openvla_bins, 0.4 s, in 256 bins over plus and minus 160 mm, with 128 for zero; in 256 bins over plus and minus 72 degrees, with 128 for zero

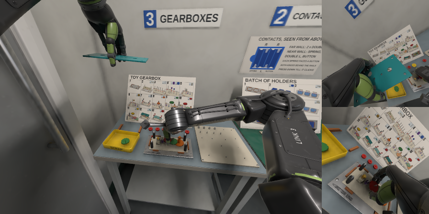R 32 155 556, 2 85 53, -3 -53 85, 28, tips 16 26 124, 23 69 125, 5 68 124, -10 42 56, -22 42 51. L -138 -154 373, 0 87 49, 0 49 -87, 76, tips 15 -2 125, 21 -94 126, 4 -93 125, -12 -92 121, -28 -96 106. Base. Camera 446, 0 -87 -50

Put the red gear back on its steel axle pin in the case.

128 128 128 128 128 128 105 127 114 130 129 138 129 128 137 129 128 128 129 128 128 130 128 128 128 128 128 128 161 128 128 128 128 128 128 128 128 128 128 127 129 128 129 128 128 128 128
